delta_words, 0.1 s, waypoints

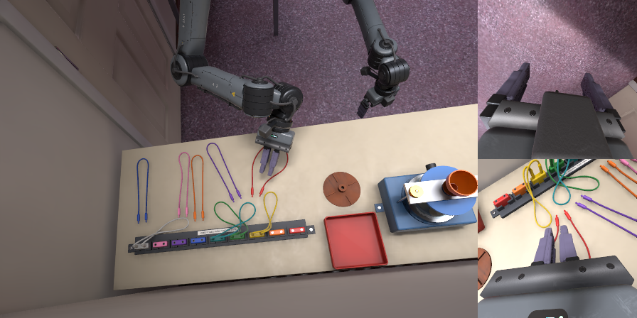R -19 804 272, -28 64 -71, -93 0 36, 14. L 375 1008 566, 0 100 0, -90 0 -44, 94. Base. Camera 1638, -12 93 35, 99 12 0

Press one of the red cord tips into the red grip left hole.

R left 10 down 10 near 20 cw 1 tipright 1 close 1 L left 1 B500500500
